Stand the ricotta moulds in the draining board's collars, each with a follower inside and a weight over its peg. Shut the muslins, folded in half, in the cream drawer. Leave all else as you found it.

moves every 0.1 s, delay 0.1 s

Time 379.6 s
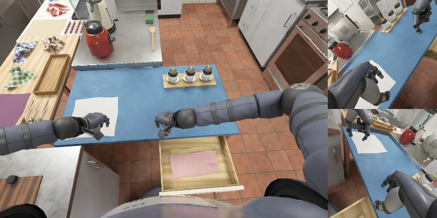C558 R493667328493599486436506577025t515519625i515575626m507544574r490540566l479539559e584585312 L427663326498600494471494405025t515481624i515426625m506456574r490460566l479461559e367570262 E495558

R465502504498500500500e466503511 L467503503
R465502504498500501500e467504508 L466503502499498501500
R465502504498499501500 L466503502499498501500
R465503503 L467503502499498501500
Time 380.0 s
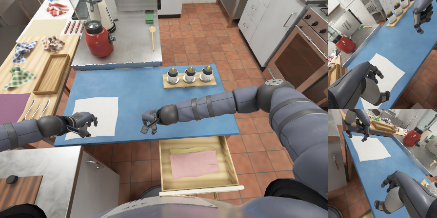C558 R480668330493598483436508576025t515519625i515575626m507544574r490540566l479539559e573585315 L415664327498600493473493404025t515481624i515426625m506456574r490460566l479461559e365567259 E495558

R465503504499500501500 L467504501499498500500
R465503503498500501500 L467504501499497500500
R464503503498499501500 L467505500
R464504503498499501500e464501500 L467506500499498501500e499492502
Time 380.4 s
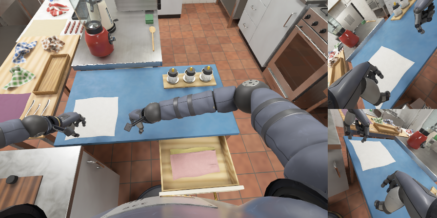C558 R465669331492598481435510575025t515519625i515575626m507544574r490540566l479539559e559588316 L400665328498600491477491403025t515481624i515426625m506456574r490460566l479461559e363564256 E495558

R465505504e463500498 L468508499498498501500
R466504504499500501500e466505494 L470509500499498500500
R468505503498499501500e470513488 L472510499499498500500
R471506502e472516484 L476511499e502503504
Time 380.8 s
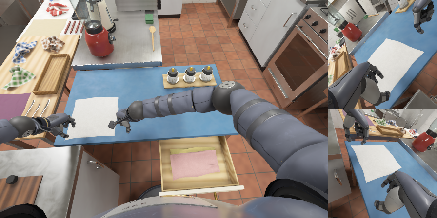C558 R450671333491597478434511574025t515519625i515575626m507544574r490540566l479539559e544589315 L387668328498599490479489403025t515481624i515426625m506456574r490460566l479461559e363560257 E495558

R474507502499500501500e473515483 L479511500499499501500e502507503
R478509502499500501500e475514483 L483514499e503510503
R482511502e477514482 L488515500499499500500e503512503
R488513501e483513483 L494516500e503514502
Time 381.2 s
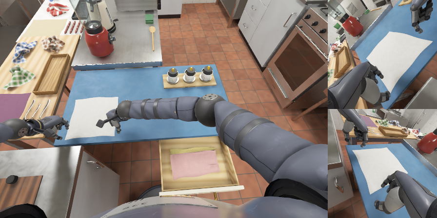C558 R438674334490596475433512573025t515519625i515575626m507544574r490540566l479539559e532595308 L377674328498599488481488403025t515481624i515426625m506456574r490460566l479461559e364562259 E495558

R495515500500500500500e488513485 L498515500
R500515500e492509489 L500513500
R501512500 L500510500
R500509500 L501508500
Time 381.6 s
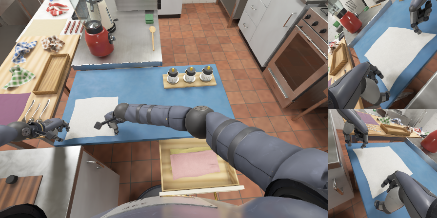C558 R435680334491596474433513573025t515519625i515575626m507544574r490540566l479539559e526600302 L376680328498599488482487403025t515481624i515426625m506456574r490460566l479461559e366568260 E495558

R500506500 L500506500
R500503500
hold
hold
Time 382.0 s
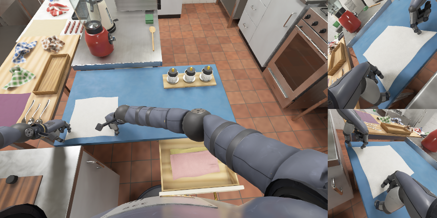C558 R435682334490596475433512573025t515519625i515574625m507544574r490540566l479539559e524600301 L376682328498599488482488402025t515481624i515427625m506456574r490460566l479461559e366570261 E495558

Li500499500
R502503499 L501501500
R508503500 L506501500i500499501
R514503500i499502500 L513501501e501500503
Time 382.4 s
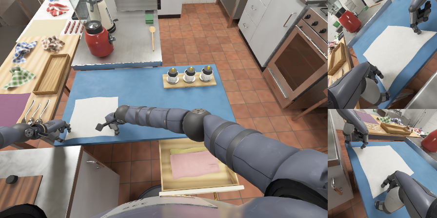C558 R435682334490596475433512573025t515519625i515574625m507544574r490540566l479539559e524600301 L376682328498599488482488402025t515481624i515426625m506456574r490460566l479461559e366570261 E495558

R521503501i499500500 L520502502e501504499
R525503502 L524502501e501508497
R526503503 L526502501e501508495
R526503503i499496500 L525502501i501497500
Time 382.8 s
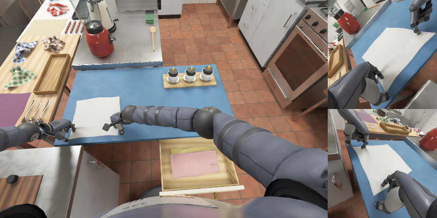C558 R442682335489596475433511573026t515519625i516577626m507544574r490540566l479539559e533602304 L383682328498599488482488402024t515481624i514427625m506456574r490460566l479461559e367570261 E495558

R525503502i499496499 L525502501
R525503501i499495499 L525502501
R525503501 L524502501
R525503501i499496500 L524501501i501497501
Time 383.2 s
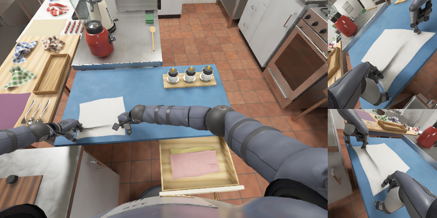C558 R451682335490596475433511573025t515519625i515576625m507544574r490540566l479539559e543603305 L392682329498599488482488402024t515481624i515427625m506456574r490460566l479461559e367574259 E495558

R526503501 L525501501
R526503501 L524502501
R525503500 L524502500
R525503500i499496499e521497502 L525502499
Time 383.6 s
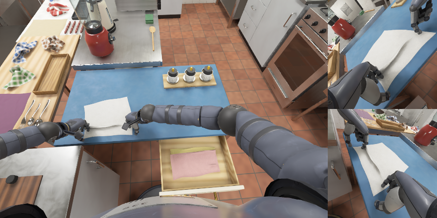C558 R460682335489596475433511573025t515519625i515575626m507544574r490540566l479539559e552603306 L401682329498599488482488402025t515481624i515426626m506456574r490460566l479461559e368577259 E495558

R526503500 L525502499
R526503499 L524502499
R525503499 L524502499
R525503499 L524502498
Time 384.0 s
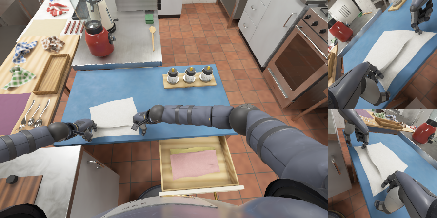C558 R469682335490596475433511573025t515519625i515574625m507544574r490540566l479539559e561603306 L410682329498599488482488402025t515481624i515426626m506456574r490460566l479461559e370581259 E495558

R525503498 L524502498i500498500
R525503498i500497500 L524502498
R525503498 L524502498
R526503498 L524502498
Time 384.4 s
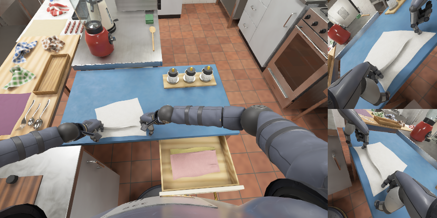C558 R478682334490596476433511573025t515519625i515574625m507544574r490540566l479539559e569602305 L419682328498599488482488402025t515481624i515425625m506456574r490460566l479461559e372584261 E495558

R526503497 L524502497
R525503497e520494498 L524502497e507508506
R525503496 L524502496i501499500e507507507
R525503496 L524502496
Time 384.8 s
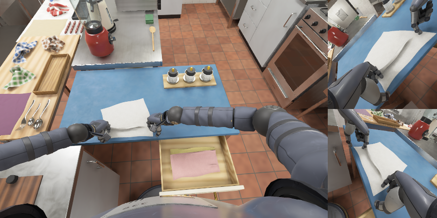C558 R487682333489596476433511573025t515519625i515574625m507544574r490540566l479539559e578601304 L428682327498599488482488402025t515481624i515425625m506456574r490460566l479461559e375588262 E495558

R525503495 L523502496
R525503494 L524502495
R525503494 L524502494i501500500
R525503493 L523502494i501500501
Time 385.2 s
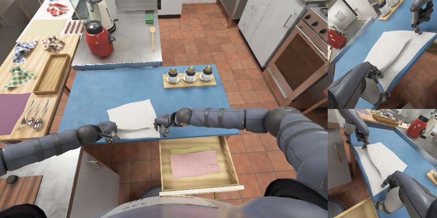C558 R496682331489596476433511573025t515519625i515574625m507544574r490540566l479539559e585599301 L437682325498599488482488402026t515481624i515425625m506456574r490460566l479461559e378591264 E495558

R524503492 L523502493
R523503492 L522502493i501501501
R521503492 L519502492
R518503492 L517502492
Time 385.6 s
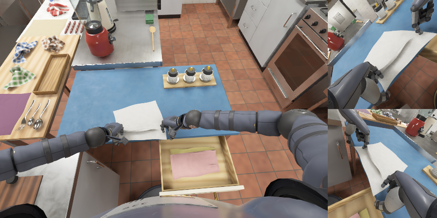C558 R504682328489596476433511573025t515519625i515575625m507544574r490540566l479539559e593597298 L445682323498599489482488402025t515481624i515425626m506456574r490460566l479461559e381595265 E495558

R514503493 L513502493i502501500
R511503494 L509502495i502502500
L506502497
Ri500495500
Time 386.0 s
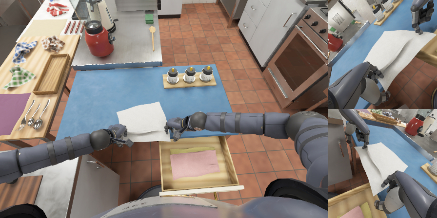C558 R508682326489596476433511573025t515519625i515575625m507544574r490540566l479539559e597596296 L449682321498599488482488402025t515481624i516425626m506456574r490460566l479461559e382597265 E495558

hold
L502502498
Li500502499
Re501507493
Re502515484
Re501520478
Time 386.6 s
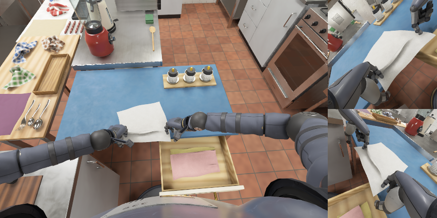C558 R508682326489596476433511573025t515519625i515574626m507544574r490540566l479539559e597597295 L450682321498599488482488402025t515481624i515425625m506456574r490460566l479461559e383598265 E495558

R503503497499500499500e500522475
Re497522474
Ri500496499e495522474
Re493522474
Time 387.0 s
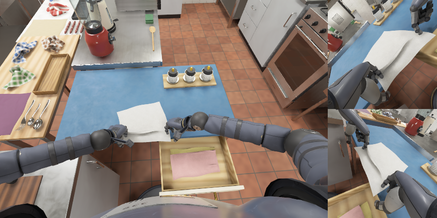C558 R508682326489596476433511573025t515519625i515574626m507544574r490540566l479539559e597606285 L450682321498599488482488402025t515481624i515426625m506456574r490460566l479461559e383598265 E495558

Re491522473
Re488521473 Li500502501
Re485521473
Re482520472
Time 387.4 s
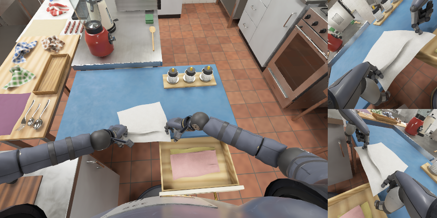C558 R508682326489596475433511573025t515519625i515574625m507544574r490540566l479539559e593615274 L450682321498599488482488402025t515481624i515426625m506456574r490460566l479461559e383598265 E495558

Re480520472
Re477519473
Re474518473
Re470516474
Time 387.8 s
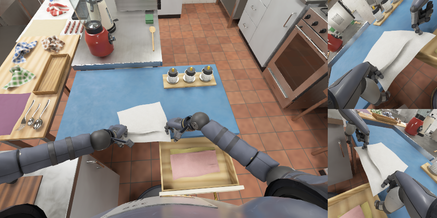C558 R508682326489596475433511573025t515519625i515574625m507544574r490540566l479539559e585623263 L450682321498599488482488402025t515481624i515426626m506456574r490460566l479461559e382598265 E495558

Re468514475
Re466511478 Li501501499
R502503497e476507484 L500502498
R503503496e490503492 L501502497
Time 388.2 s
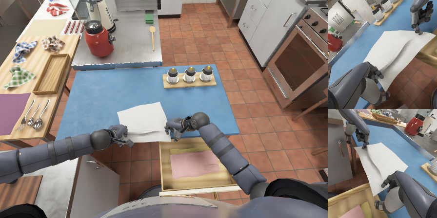C558 R508682326489596475433511573025t515519625i515574625m507544574r490540566l479539559e572629253 L450682321498599488482488402025t515481624i515426626m506456574r490460566l479461559e382598265 E495558

R503503495 L501502496
R503503495 L501501495
R502500495500500500500 L501499495501500500500
R502497494502500502500 L501496496503500500500i501503500
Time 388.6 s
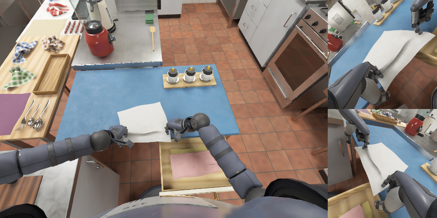C558 R509682325489596476433511574025t515519625i515575625m507544574r490540566l479539559e569630250 L450682320498599488482488402026t515481624i515424625m506456574r490460566l479461559e382598264 E495558

R502496494505500504500i501495500 L499495497506500499500
R500496495507501505500i500501500 L498496496509500498500i499500500e495499489
R499499495509502506500i500503500 L497499495511500498500i499499500
R498500494511504506500 L495500496512500498500
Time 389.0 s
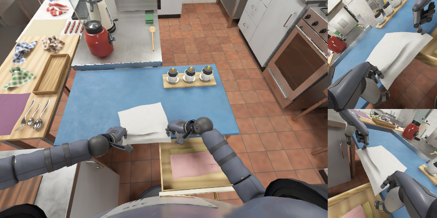C558 R509681323484597482433503574023t515519625i515571625m507544574r490540566l479539559e571629245 L449681318499600496482496402024t515481624i516427625m506456574r490460566l479461559e380598260 E495558

R497501493512505505500i500502500 L493501495513500498500
R496500493513506504500 L493501495514501497500
R496501494513506504500 L494501495514501497500
R497501494513506504500 L494502496513500498500
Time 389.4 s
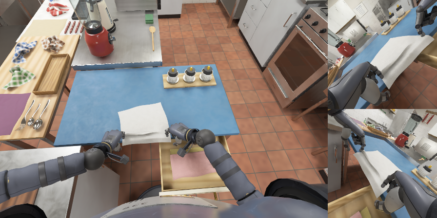C558 R508681321477597500439485578025t515519625i515574625m507544574r490540566l479539559e572629234 L447681317503599515481515403025t515481624i515426625m506456574r490460566l479461559e378599251 E495558

R498502494513506504500e501495477 L497502496513500498500
R500503495513506504500e503495481 L499503496514500498500
R501504495513506504500 L500504496514500497500
R501505496513506505500 L500505496514501497500
